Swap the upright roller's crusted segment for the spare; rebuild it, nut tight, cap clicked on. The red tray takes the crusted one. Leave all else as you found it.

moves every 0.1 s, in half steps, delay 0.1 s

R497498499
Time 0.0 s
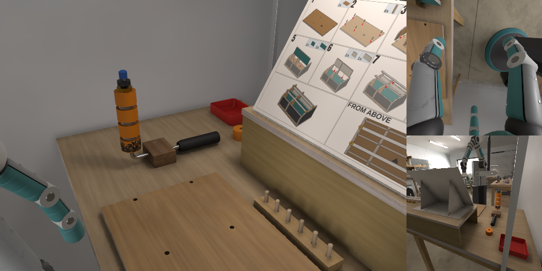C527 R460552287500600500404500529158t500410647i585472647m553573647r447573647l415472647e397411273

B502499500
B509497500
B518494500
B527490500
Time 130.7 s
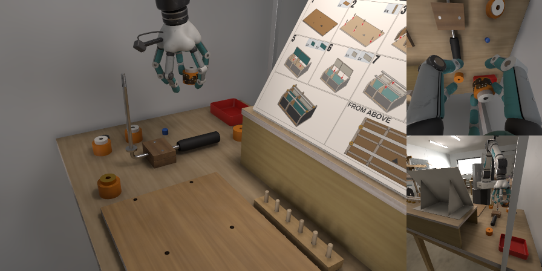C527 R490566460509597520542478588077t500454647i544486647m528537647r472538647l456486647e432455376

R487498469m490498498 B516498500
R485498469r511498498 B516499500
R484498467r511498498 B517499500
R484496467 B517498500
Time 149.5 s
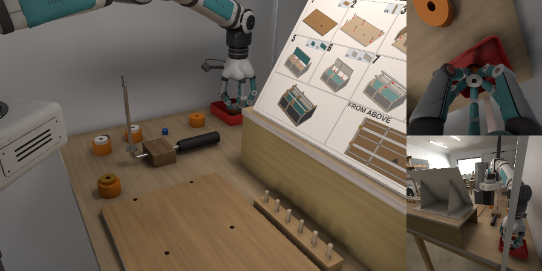C527 R528601502500600500584500554031t500477647i524492647m514519647r487519647l478493647e466505427

Rt500500499m497496500
Rt500503498i495501498m498497498r503496498l505502498
Rt500507496i490503496m495493495r507491496l510504496
Rt500511495i485505494m493490493r509487493l515505493
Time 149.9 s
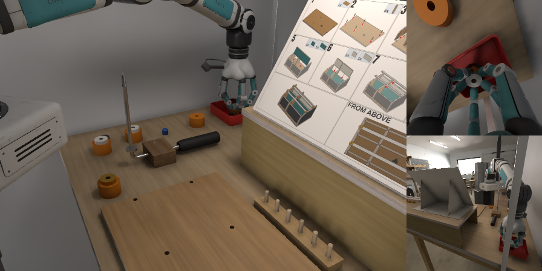C527 R528601502500600500584500554028t500478646i522493645m513518646r487518646l479493646e466505427

Ri488504495m493489493r508489494l513504494
Rt500507497i493503497m495493496r505493497l508502497
Rl508501497
hold
Ri493502497
hold
R497492499
R497480499
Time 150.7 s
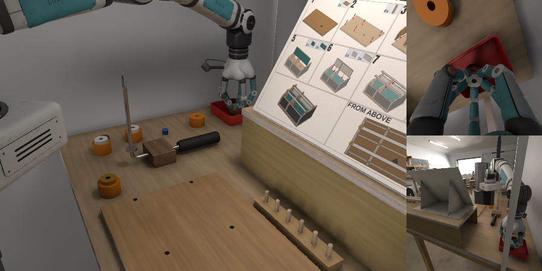C527 R528601502500600500584500554028t500478646i522493645m512517646r487518646l479493646e466505427

R494462496
R484444491
R467438484
R444442475
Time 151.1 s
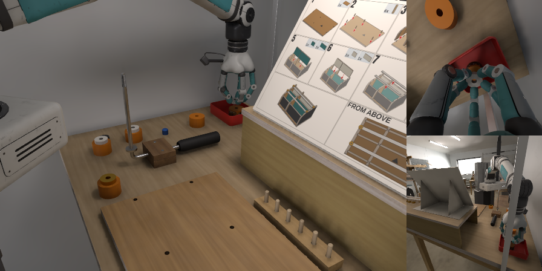C527 R526592501500600500584500554028t500478646i522493645m512517646r487518646l479493646e464494425

R425460469
R413480465i492503497r506492496l510501496
R413504463
R417524464i492502497m496493497r506493496l509501496
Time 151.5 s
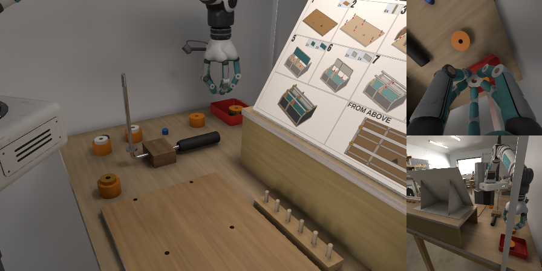C527 R510586494501600500584499554027t500478646i522493646m512517646r487517646l479493646e455475421

R434542470
R455554480
R474554488
R489542493
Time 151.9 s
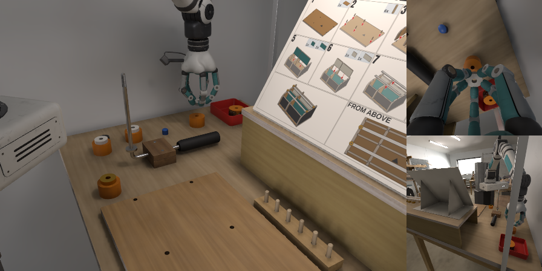C527 R497595489500600500584500554028t500478646i522492646m513517646r488518646l479493646e451473421

R499524496
hold
hold
R500496500
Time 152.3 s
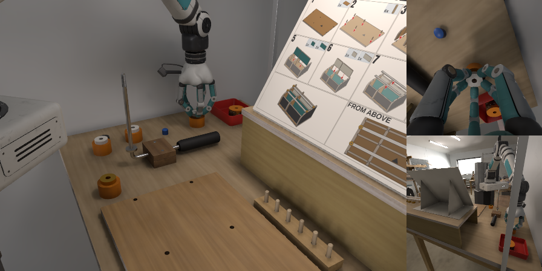C527 R497600488500600500584500554028t500478646i522492646m513517646r488518646l479493646e452474422

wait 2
Rt500506497i491503496l508500496
R499500498
R502502499
R502504499
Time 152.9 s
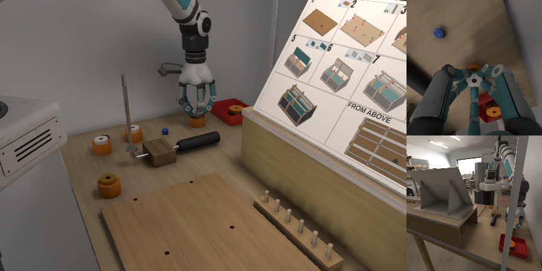C527 R497600489500600500584500554028t500478646i522492646m513517646r488517646l479493646e452475422

R501506497
Rt500503499i496502498m498497498r502496498l504500498
Rt500501500i499500500m500499500r501500500l501500500
Rt500499500i501500500m500501500r500501500l499500500
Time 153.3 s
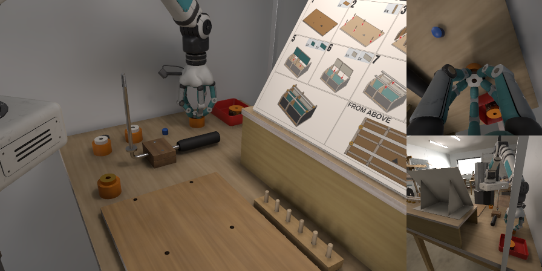C527 R497602489500600500584500554028t500477647i522492646m513517646r487517646l479493646e453475422

Rm501501500r500501500
R499500498t500499500i501500500r499501500l499499500
Rt500499500m501501500
R499498498t500498500i502499500m501502500r499502500l498499500
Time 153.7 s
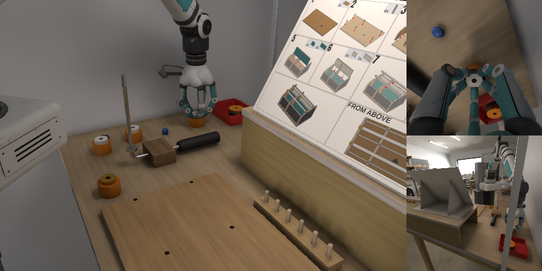C527 R497602489500600500584500554031t500476647i524492646m514519646r486519646l477493646e453475423

R499494498t500497500i503499500m502503500r498502500l497499500
Rr498502500l498499500
Rt500497500i504499500m503504500r497503500l497499500
Ri502500500m502503500r498503500l497499500
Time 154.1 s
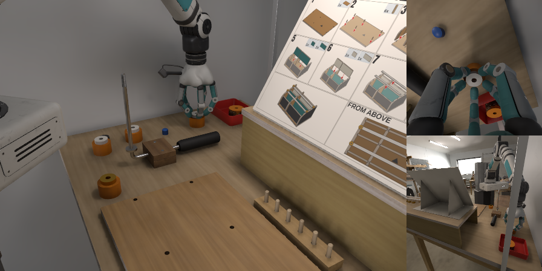C527 R497601489500600500584500554037t500473647i526491646m516521646r485521646l475491646e452475422

Rt500498500
hold
hold
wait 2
R500486500
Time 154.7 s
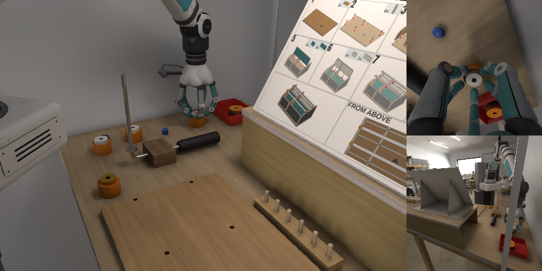C527 R497601489500600500584500554043t500471647i528491646m517524646r483523646l473491646e452475422

R499476498t500498500i502499500m501501500r499502500l498500500
R499478496502496499500t500495499i505498500m503504500r497504500l495499500
R497488492502492499500t500492500i508497500m505507500r495507500l492498500
R495492491501492497500t500490500i510497500m506509500r494509500l490497500
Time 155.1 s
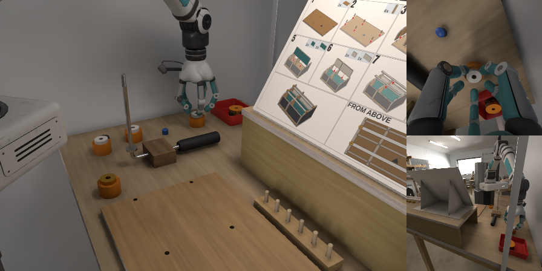C527 R497598488501600501583499555048t500468646i530490646m519525646r481526646l470490646e451472421

R494494489501492497500t500489500i511496500m507510500r493510500l489496500
R492494490501490497500t500488500i511496500m507510500r493510500l488496500
R492496490501490497500t500488500i512496500m507510500r493510500l488496500
R492496490503490497500t500489500i512496500m507510500r493510500l488496500
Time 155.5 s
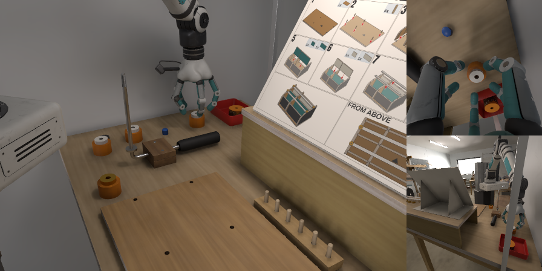C527 R496597487502600501579497561075t500454647i543486646m527536647r474537647l457486646e450470419

R494496489503490497500t500489500i512496500m507510500r493510500l488496500
R493496487502490499500t500491500i509497500m506508500r494508500l491497500
R492498488502490499500
R492498490501490497500
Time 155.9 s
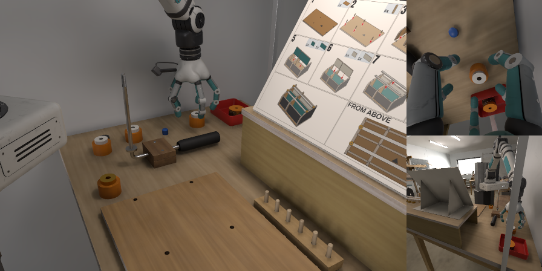C527 R494596485504600504575495567101t500441647i555482646m534547647r466547647l445482646e449467418

R492498490501490497500
R494498489503492497500
R493498487504492499500
R493496487502490499500
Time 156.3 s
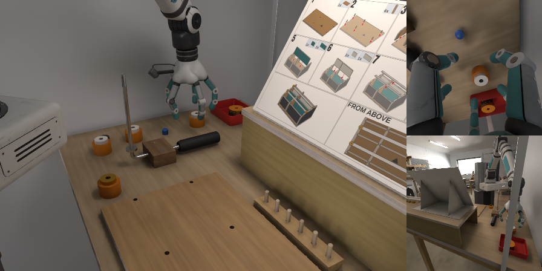C527 R493596483505600505570492571104t500440647i557481646m535548647r465549647l444482646e448465416

R492498488501490497500
R492500490501490497500
R492500490502490499500
R494500489504490499500
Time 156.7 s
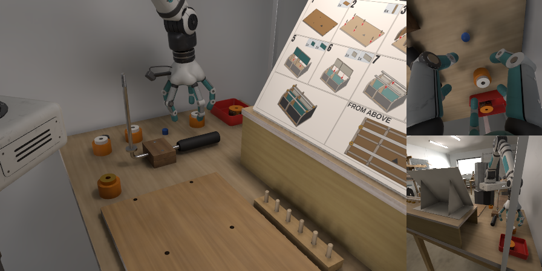C527 R491597481506600507564491576104t500440647i557481646m535548647r465549647l444482646e447463415

R493500487503490497500
R493502487501490497500
R495504491502492499500
R498510494502496499500
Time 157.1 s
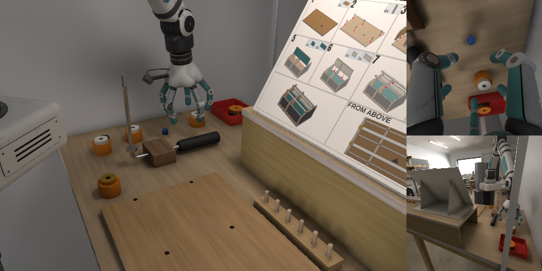C527 R490597479507599509558488581104t500440647i557481646m535548647r465549647l444482646e446462414

R499514498502498499500
R499510498
hold
hold
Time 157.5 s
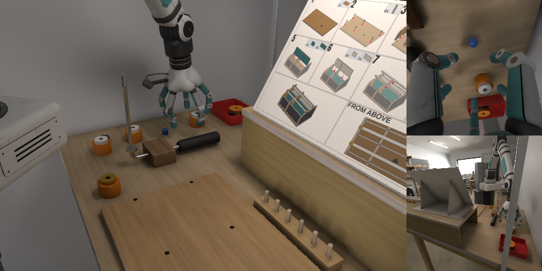C527 R490600478507599510557487582104t500440647i557481646m535548647r465549647l444482646e447462414

hold
R499512498
R499526498
R499534498
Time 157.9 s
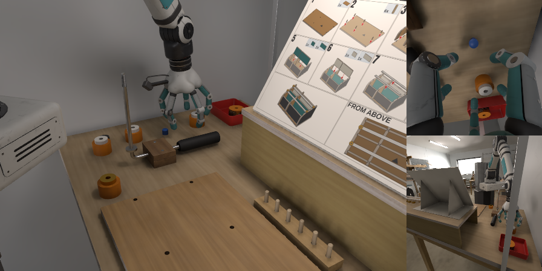C527 R490603478507599510557488581104t500440647i557481646m535548647r465549647l444482646e448464416

R502530499t500502500i498501500m499499500r501498500l502501500
R502518499t500501500i499501500r500499500l501501500
R503502501t500504500i494502500m496495500r503495500l506502500
R503498501t500501500i499501500m499499500r501499500l501500500
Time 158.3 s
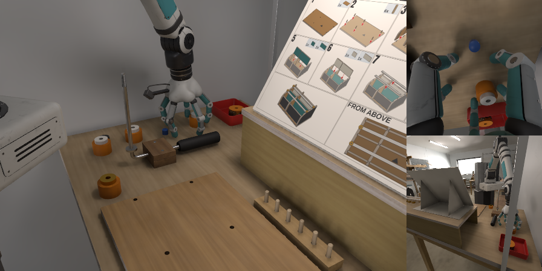C527 R490607479507599510557488581101t500442647i555482646m534547647r466547647l445482646e449467417

R503498501t500504500i496501500m498497500r503497500l504501500
R501498502t500505500i495501500m497496500r503496500l505501500
R501498502
R503498501t500505500i495502500m497496500r503496500l505502500
